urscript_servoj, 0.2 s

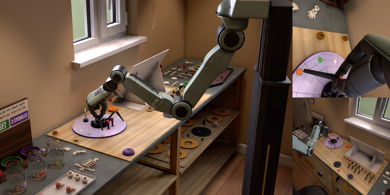R joints 0 24 100 -8 -89 -24, 698 -32 112, 0 -36 -93, 97 24 -10, 0, tips 20 43 148, 23 65 150, 8 54 76, -14 52 67. Torso joints 584. Base. Camera 281 1857 979, 9 -92 -37, -100 -10 1
servoj([-0.0072, 0.4231, 1.7475, -0.1470, -1.5459, -0.4168])
rq_move(255)
set_thumb([0.020, 0.043, 0.148])
set_index([0.023, 0.065, 0.150])
set_middle([0.008, 0.054, 0.076])
set_ring([-0.014, 0.052, 0.067])
set_torso([0.584])
set_base([0.000, 0.000, 0.0000])

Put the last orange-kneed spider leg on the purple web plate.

servoj([-0.0071, 0.4212, 1.7401, -0.1468, -1.5355, -0.4155])
set_thumb([0.022, 0.053, 0.146])
set_index([0.024, 0.055, 0.147])
set_base([0.000, 0.000, -0.0004])
